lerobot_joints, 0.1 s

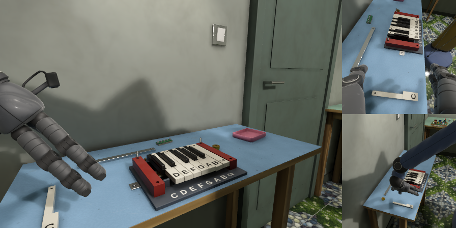R joints 110 0 133 83 42 60 75, 673 -609 892, -59 -11 -80, -25 97 5, 152, tips 0 -92 177, 15 91 178, -15 91 178. Torso joints 666. Base. Camera 608 -241 1047, -33 -92 -20, -94 34 -1
{"j1.pos": 109.5, "j2.pos": 0.1, "j3.pos": 132.9, "j4.pos": 83.5, "j5.pos": 41.8, "j6.pos": 60.2, "j7.pos": 74.5, "grip.pos": 100, "thumb_x.pos": 0.0, "thumb_y.pos": -92.3, "thumb_z.pos": 176.5, "index_x.pos": 15.2, "index_y.pos": 90.6, "index_z.pos": 178.4, "middle_x.pos": -15.2, "middle_y.pos": 90.6, "middle_z.pos": 178.0, "t1.pos": 666.3, "forward.pos": 0.0, "left.pos": 0.0, "turn_left.pos": 0.0}

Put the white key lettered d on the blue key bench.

{"j1.pos": 109.4, "j2.pos": -2.4, "j3.pos": 128.7, "j4.pos": 91.6, "j5.pos": 41.9, "j6.pos": 54.0, "j7.pos": 69.7, "grip.pos": 100, "thumb_x.pos": 0.0, "thumb_y.pos": -92.3, "thumb_z.pos": 176.5, "index_x.pos": 15.2, "index_y.pos": 89.6, "index_z.pos": 178.7, "middle_x.pos": -15.2, "middle_y.pos": 90.5, "middle_z.pos": 178.1, "t1.pos": 666.4, "forward.pos": 0.1, "left.pos": 0.0, "turn_left.pos": 0.0}
